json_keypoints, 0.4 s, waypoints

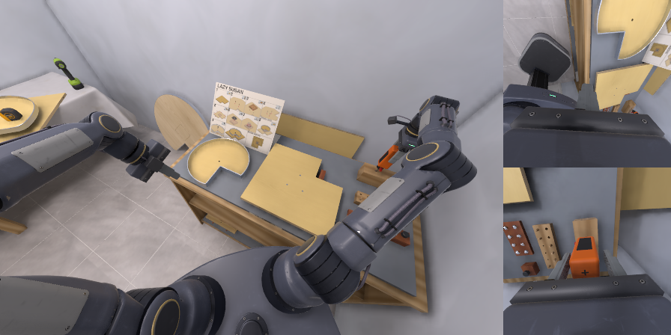R 370 -724 205, 0 -1 -100, 74 -67 1, 62. L 415 148 290, 1 -42 -91, 64 -69 33, 0. Base. Head -14 52. Camera 45 -20 739, 60 -15 -79, -24 -97 0
{"right": {"points": [370.1, -722.8, 324.9, 339.9, -696.5, 204.6, 400.6, -751.5, 205.2]}, "left": {"points": [414.5, 198.3, 399.1, 421.7, 140.6, 293.6, 408.8, 154.5, 287.1]}, "base": [0.0, 0.0, 0.000], "head": [-0.243, 0.906]}

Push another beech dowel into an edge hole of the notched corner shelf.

{"right": {"points": [368.1, -679.1, 392.8, 351.7, -667.4, 272.7, 384.9, -692.9, 272.9]}}
